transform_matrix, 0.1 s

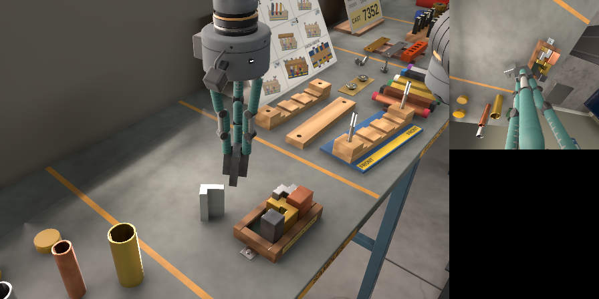R 522 119 164, -3 0 -100, -63 -78 2, 23. Base. Camera 275 632 567, 38 -71 -59, -88 -47 0
matrix: 0.776 -0.629 -0.033 0.522 -0.630 -0.777 0.003 0.119 -0.027 0.019 -0.999 0.164; gripper: 0.023
base: 0.000 0.000 0.000

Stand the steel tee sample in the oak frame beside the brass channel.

matrix: 0.535 -0.842 -0.065 0.485 -0.844 -0.536 -0.004 0.122 -0.032 0.057 -0.998 0.165; gripper: 0.000
